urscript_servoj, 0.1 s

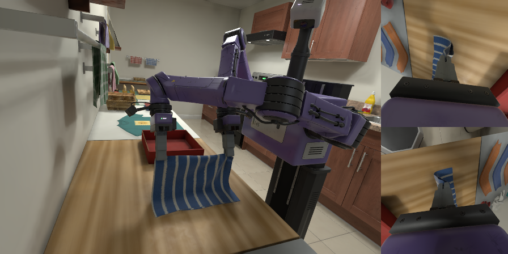R joints 155 0 48 117 9 -33 49, 344 93 125, -1 43 -91, -1 90 43, 2. L joints 107 9 73 65 -36 -128 -83, 577 97 127, 0 38 -93, 0 -93 -38, 2. Torso joints 647. Base. Camera 690 623 393, -33 -90 -30, -94 31 11
servoj([2.7088, 0.0019, 0.8326, 2.0501, 0.1654, -0.5702, 0.8517]) # right
rq_move(249) # right
servoj([1.8696, 0.1611, 1.2708, 1.1305, -0.6332, -2.2398, -1.4427]) # left
rq_move(249) # left
set_torso([0.647])
set_base([0.000, 0.000, 0.0000])

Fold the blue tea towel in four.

servoj([2.6901, 0.0234, 0.7828, 2.1217, 0.1237, -0.4995, 0.7944]) # right
rq_move(252) # right
servoj([1.8136, 0.1116, 1.2884, 1.0908, -0.6879, -2.1783, -1.4543]) # left
rq_move(254) # left
set_base([0.000, 0.000, 0.0003])
